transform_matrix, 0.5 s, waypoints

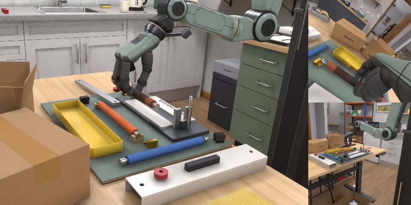R 595 174 111, 3 2 -100, 93 37 4, 15, tips 20 39 148, 31 73 150, 8 74 149, -13 52 67. Base. Camera 714 1079 421, -19 -91 -36, -98 18 5
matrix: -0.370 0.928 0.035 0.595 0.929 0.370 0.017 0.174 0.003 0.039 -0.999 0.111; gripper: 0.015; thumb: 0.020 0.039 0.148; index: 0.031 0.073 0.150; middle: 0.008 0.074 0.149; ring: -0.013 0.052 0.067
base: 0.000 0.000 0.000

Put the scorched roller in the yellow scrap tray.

matrix: -0.365 0.921 0.136 0.716 0.931 0.361 0.052 0.223 -0.001 0.145 -0.989 0.085; gripper: 0.001; thumb: 0.023 0.067 0.136; index: 0.028 0.059 0.144; middle: 0.007 0.060 0.143
